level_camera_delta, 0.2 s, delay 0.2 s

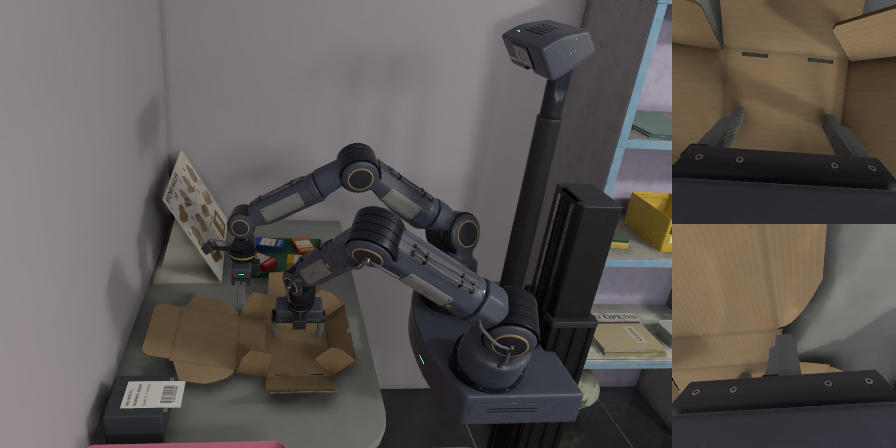R -188 844 1290, -2 100 0, -10 0 99, 0. L -36 891 1222, -3 94 34, 100 0 10, 100. Base. Camera 908, 3 43 90, 100 -7 0

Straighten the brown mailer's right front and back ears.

R533480504499500509500 L497512499500500500500 B500500500
